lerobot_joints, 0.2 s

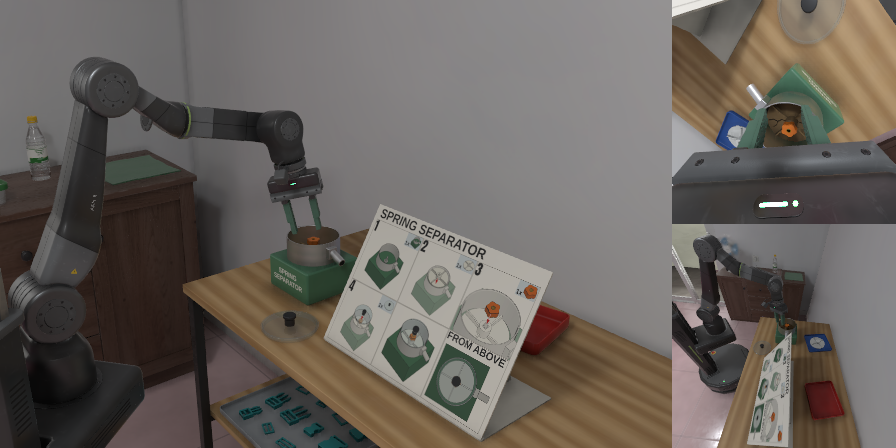R joints 40 29 74 -9 68 -46, 412 -423 181, 3 -22 -98, -15 96 -22, 43. Torso joints 336. Base. Camera -1028 -827 777, 91 21 -37, 23 -97 0
{"j1.pos": 40.0, "j2.pos": 28.6, "j3.pos": 74.3, "j4.pos": -9.5, "j5.pos": 68.0, "j6.pos": -46.1, "grip.pos": 39, "t1.pos": 336.2, "forward.pos": 0.0, "left.pos": 0.0, "turn_left.pos": 0.0}

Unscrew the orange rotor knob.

{"j1.pos": 39.6, "j2.pos": 34.3, "j3.pos": 64.4, "j4.pos": -4.3, "j5.pos": 76.7, "j6.pos": -35.4, "grip.pos": 39, "t1.pos": 336.2, "forward.pos": 0.0, "left.pos": 0.0, "turn_left.pos": 0.0}
